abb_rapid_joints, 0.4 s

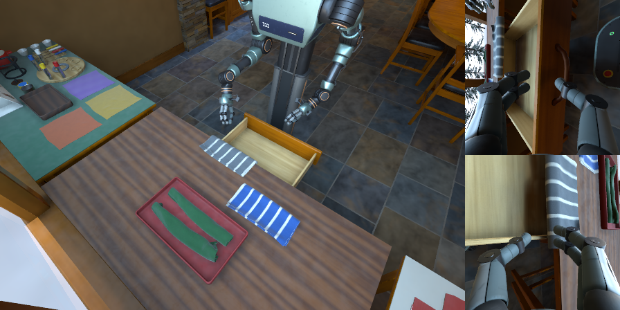R joints -26 -9 110 27 -55 -25, 390 -96 843, 52 44 -73, 81 0 59, 35, tips 0 -27 145, 12 25 146, -12 25 147. L joints -61 0 95 127 -28 -131, 124 149 780, 73 -38 -57, -62 0 -79, 40, tips 0 29 145, 12 -27 146, -12 -28 146. Torso joints 825. Base. Camera 1106 500 1724, -49 -38 -78, -62 79 0
T_ROB_R: MoveAbsJ [-26.0,-9.1,110.1,27.0,-55.0,-25.1], vmax, fine, tool0;
T_ROB_R: g_MoveTo 35.1;
T_ROB_R: Set_thumb [0.0,-27.0,145.2];
T_ROB_R: Set_index [11.5,25.1,146.5];
T_ROB_R: Set_middle [-11.5,25.3,146.5];
T_ROB_L: MoveAbsJ [-61.2,-0.1,94.9,127.1,-28.4,-131.0], vmax, fine, tool0;
T_ROB_L: g_MoveTo 39.6;
T_ROB_L: Set_thumb [0.0,28.9,145.3];
T_ROB_L: Set_index [11.5,-27.5,146.3];
T_ROB_L: Set_middle [-11.5,-28.1,146.4];
Set_torso [824.8];
Set_base [0.0,0.0,0.0];

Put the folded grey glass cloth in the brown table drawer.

T_ROB_R: MoveAbsJ [-25.9,-7.9,108.9,30.1,-53.2,-27.1], vmax, fine, tool0;
T_ROB_R: g_MoveTo 38.5;
T_ROB_R: Set_thumb [0.0,-28.8,145.2];
T_ROB_R: Set_index [11.5,27.8,146.5];
T_ROB_R: Set_middle [-11.5,26.8,146.5];
T_ROB_L: MoveAbsJ [-62.5,-1.2,111.6,84.3,-22.5,-85.0], vmax, fine, tool0;
T_ROB_L: g_MoveTo 43.6;
T_ROB_L: Set_thumb [0.0,30.4,145.3];
T_ROB_L: Set_index [11.5,-30.2,146.3];
T_ROB_L: Set_middle [-11.5,-30.2,146.4];
